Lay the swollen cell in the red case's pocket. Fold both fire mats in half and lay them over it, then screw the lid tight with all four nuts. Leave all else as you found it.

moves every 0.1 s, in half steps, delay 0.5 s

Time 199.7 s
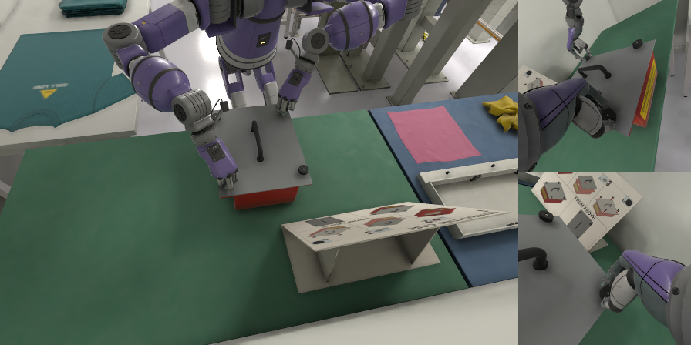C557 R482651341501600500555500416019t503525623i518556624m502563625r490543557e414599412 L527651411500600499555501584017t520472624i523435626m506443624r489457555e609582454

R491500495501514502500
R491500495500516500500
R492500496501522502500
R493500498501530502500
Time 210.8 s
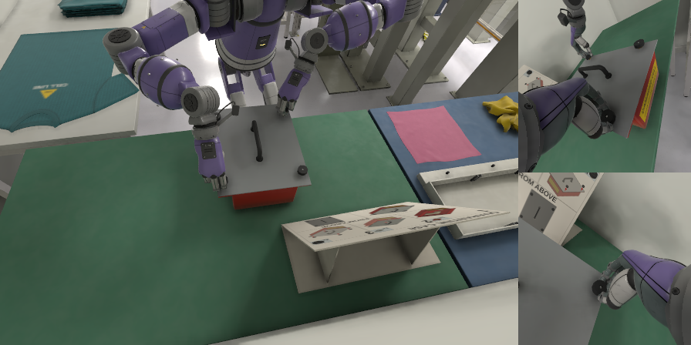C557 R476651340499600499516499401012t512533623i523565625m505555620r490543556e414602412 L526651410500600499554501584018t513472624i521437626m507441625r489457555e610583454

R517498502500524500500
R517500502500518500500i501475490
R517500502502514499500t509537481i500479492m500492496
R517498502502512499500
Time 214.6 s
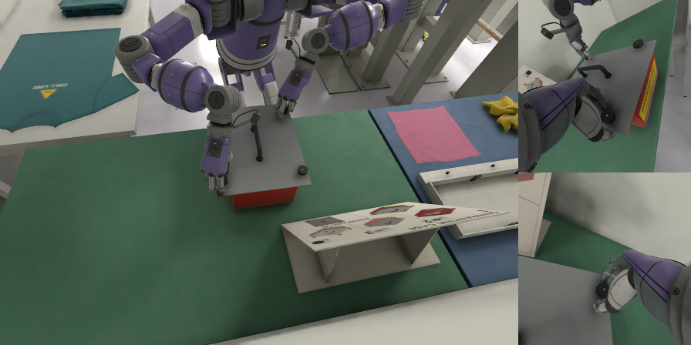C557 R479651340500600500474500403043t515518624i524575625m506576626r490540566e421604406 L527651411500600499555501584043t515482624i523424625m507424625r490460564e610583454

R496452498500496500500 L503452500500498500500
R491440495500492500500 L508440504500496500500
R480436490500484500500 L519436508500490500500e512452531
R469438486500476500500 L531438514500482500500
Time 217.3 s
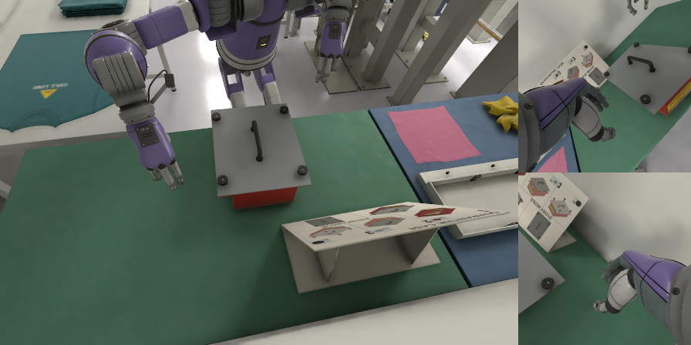C557 R453623328501600500543500410043t515518624i524575625m506576626r490540566e412596414 L552622422500600499511501599042t515482624i523424625m507425625r490460566e622566481

done
